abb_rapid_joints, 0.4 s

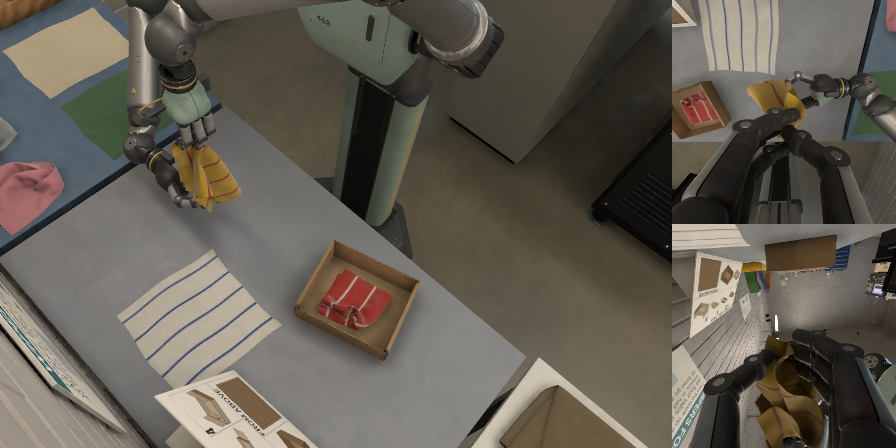R joints 51 48 -98 82 20 59 -29, 502 -75 152, 1 99 11, -100 1 0, 22, tips 0 -20 145, 23 18 147, 0 20 146, -23 20 146. L joints 138 -8 -126 87 -48 49 -91, 510 -75 366, 1 0 -100, -16 -99 0, 0, tips 0 5 143, 23 8 143, 0 -11 148, -23 4 143. Torso joints 790. Base. Camera 903 499 1202, -44 -26 -86, -62 78 8
T_ROB_R: MoveAbsJ [51.2,48.2,-97.9,81.5,19.6,59.3,-28.6], vmax, fine, tool0;
T_ROB_R: g_MoveTo 22.1;
T_ROB_R: Set_thumb [0.0,-20.2,144.9];
T_ROB_R: Set_index [23.0,18.0,146.6];
T_ROB_R: Set_middle [0.0,19.6,146.2];
T_ROB_R: Set_ring [-23.0,19.6,146.2];
T_ROB_L: MoveAbsJ [138.5,-7.5,-126.0,87.1,-48.1,49.1,-91.4], vmax, fine, tool0;
T_ROB_L: g_MoveTo 0.0;
T_ROB_L: Set_thumb [0.0,5.4,142.9];
T_ROB_L: Set_index [23.0,8.0,142.9];
T_ROB_L: Set_middle [0.0,-10.6,148.3];
T_ROB_L: Set_ring [-23.0,3.9,143.3];
Set_torso [790.2];
Set_base [0.0,0.0,0.0];

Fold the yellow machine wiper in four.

T_ROB_R: g_MoveTo 9.3;
T_ROB_R: Set_thumb [0.0,-12.6,144.9];
T_ROB_R: Set_index [23.0,10.1,146.8];
T_ROB_R: Set_middle [0.0,13.4,146.2];
T_ROB_R: Set_ring [-23.0,13.4,146.2];
T_ROB_L: Set_thumb [0.0,-4.7,137.5];
T_ROB_L: Set_index [23.0,7.8,143.0];
T_ROB_L: Set_middle [0.0,2.9,142.5];
T_ROB_L: Set_ring [-23.0,4.2,143.1];
